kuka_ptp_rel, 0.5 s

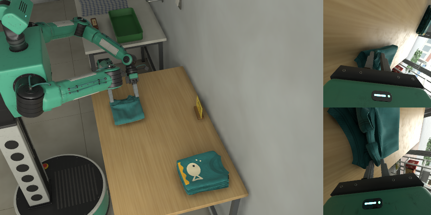R joints 76 -23 -119 66 89 -109 94, 418 110 44, -1 -71 -71, 0 -71 71, 20. L joints 59 45 -85 94 106 -44 -151, 565 113 44, 0 -70 -71, 0 -71 70, 20. Torso joints 676. Base. Camera 319 -1431 1438, 18 70 -69, 96 -27 -3

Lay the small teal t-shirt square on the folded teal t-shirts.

R: PTP_REL {A1 0.17, A2 0.24, A3 2.09, A4 0.57, A5 -1.10, A6 2.98, A7 0.18}
L: PTP_REL {A1 2.51, A2 1.08, A3 -2.00, A4 1.31, A5 -4.39, A6 -2.08, A7 4.49}
